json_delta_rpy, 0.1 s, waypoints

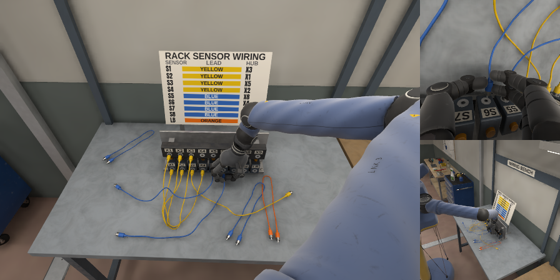R 752 -328 37, -4 29 -96, -4 96 29, 4, tips 0 -16 158, 15 8 161, -15 13 161. Base. Camera 157 -264 853, 72 -1 -70, -2 -100 0

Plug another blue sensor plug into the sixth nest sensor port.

{"arm": {"position": {"x": 0.8, "y": -0.2, "z": -0.4}, "rotation": {"roll": -0.1, "pitch": -0.4, "yaw": -1.2}, "grip": 0.00, "thumb": {"thumb_x": 0.0, "thumb_y": 11.2, "thumb_z": -6.1}, "index": {"index_x": 0.0, "index_y": -10.1, "index_z": -6.0}, "middle": {"middle_x": 0.0, "middle_y": -10.2, "middle_z": -6.1}}, "base": {"forward": -0.1, "left": 0.0, "turn_left": 0.0}}
